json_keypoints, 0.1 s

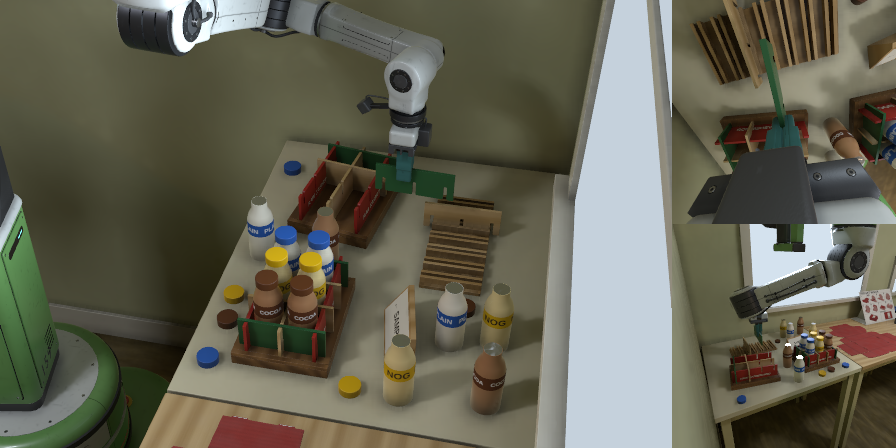R 744 125 967, 0 0 -100, -27 -96 0, 5. Base. Camera 627 -1355 2029, -1 78 -63, 100 1 0
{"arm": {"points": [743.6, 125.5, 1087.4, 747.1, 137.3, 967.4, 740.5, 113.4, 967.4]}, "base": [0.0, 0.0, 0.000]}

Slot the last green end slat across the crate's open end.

{"arm": {"points": [687.8, 135.0, 1091.1, 689.9, 144.4, 971.0, 684.1, 125.3, 971.1]}}
